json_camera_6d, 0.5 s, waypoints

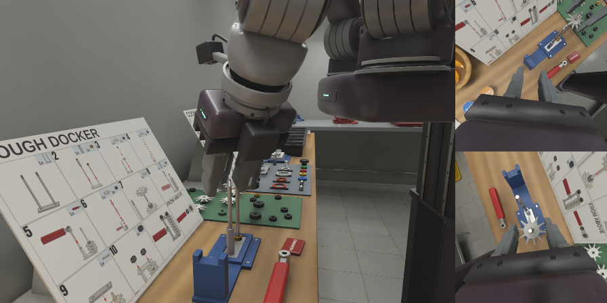R 19 60 631, -22 93 -29, -89 -7 45, 54. L -3 37 392, -21 74 64, 91 -9 41, 32. Base. Camera 326, -2 -98 -19
{"right": {"position": [0.019, 0.060, 0.631], "rotation": [-0.401, -0.363, -0.841, -0.888, -0.070, 0.454], "gripper": 0.054}, "left": {"position": [-0.003, 0.037, 0.392], "rotation": [-0.361, -0.670, 0.649, 0.908, -0.093, 0.409], "gripper": 0.032}, "base": [0.000, 0.000, 0.000]}

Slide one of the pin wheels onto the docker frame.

{"right": {"position": [0.020, 0.139, 0.646], "rotation": [-0.400, -0.363, -0.841, -0.888, -0.073, 0.454], "gripper": 0.042}, "left": {"position": [-0.003, 0.037, 0.392], "rotation": [-0.361, -0.670, 0.649, 0.908, -0.093, 0.408], "gripper": 0.032}, "base": [0.000, 0.000, 0.000]}
